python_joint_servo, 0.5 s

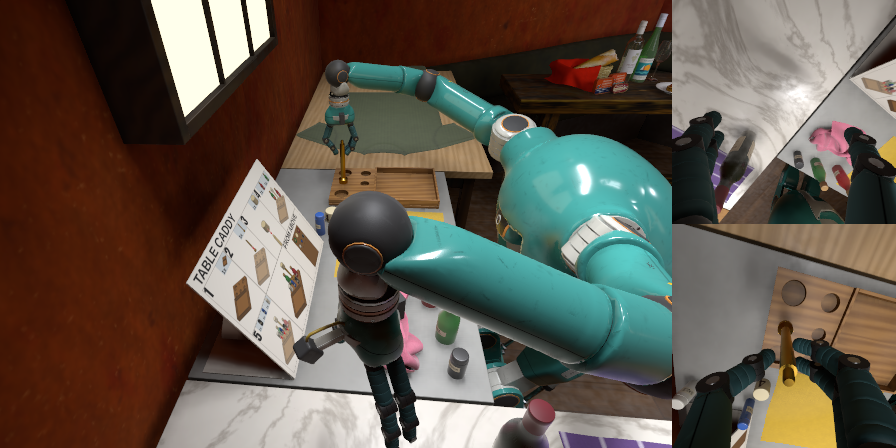R joints 111 85 -63 83 99 -104 -166, 553 -390 147, -1 1 -100, -98 -21 1, 18, tips 0 -18 145, 12 17 146, -12 17 147. L joints 151 94 -99 75 -72 111 -50, 498 468 267, 0 -1 -100, 47 -88 1, 126, tips 0 75 145, 12 -74 147, -12 -74 147. Torso joints 348. Base. Camera 510 730 711, 5 -79 -61, -100 -3 -4
right.servo_j([1.932, 1.480, -1.092, 1.442, 1.730, -1.811, -2.901])
right.gripper.move(0.018)
right.move_thumb(0.000, -0.018, 0.145)
right.move_index(0.012, 0.017, 0.146)
right.move_middle(-0.012, 0.017, 0.147)
left.servo_j([2.630, 1.641, -1.721, 1.302, -1.263, 1.946, -0.866])
left.gripper.move(0.126)
left.move_thumb(0.000, 0.075, 0.145)
left.move_index(0.012, -0.074, 0.147)
left.move_middle(-0.012, -0.074, 0.147)
torso.move(0.348)
base.move(0.000, 0.000, 0.000)

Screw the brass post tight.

right.servo_j([1.931, 1.479, -1.092, 1.441, 1.729, -1.810, -2.897])
right.gripper.move(0.006)
right.move_thumb(0.000, -0.010, 0.145)
right.move_index(0.012, 0.010, 0.147)
right.move_middle(-0.012, 0.014, 0.146)
